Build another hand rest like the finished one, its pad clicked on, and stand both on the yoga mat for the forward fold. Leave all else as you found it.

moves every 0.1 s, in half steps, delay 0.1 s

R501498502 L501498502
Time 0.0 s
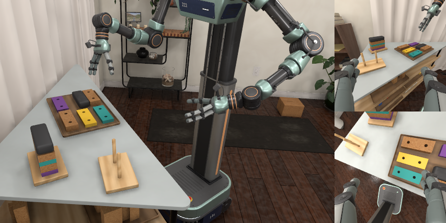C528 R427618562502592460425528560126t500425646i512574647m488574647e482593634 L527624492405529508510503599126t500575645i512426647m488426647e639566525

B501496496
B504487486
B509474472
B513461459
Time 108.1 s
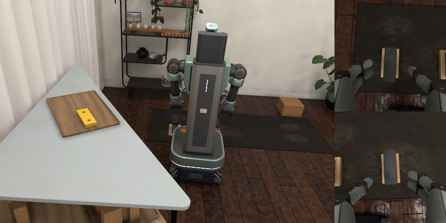C528 R638809835502594535600500495074t500454645i512545646m488545646e630751736 L537807849501594535600501495074t500546646i512455647m488456647e529750749

hold
hold
hold
hold
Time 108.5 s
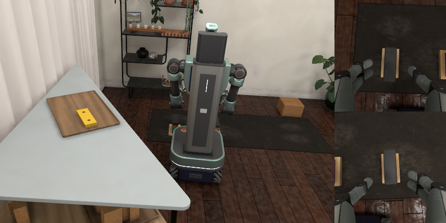C528 R638809835502594534600500495074t500454645i512545646m488545646e630751736 L537807849500594535600501495074t500546646i512455647m488456647e529750749

hold
hold
hold
hold
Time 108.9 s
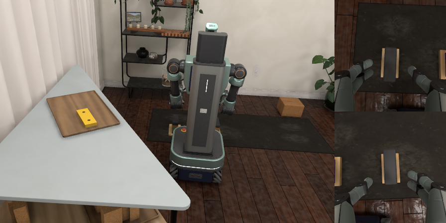C528 R638809835502594534600500495074t500454645i512545646m488545646e630751736 L537807849500594535600501495074t500546646i512455647m488456647e529750749

done
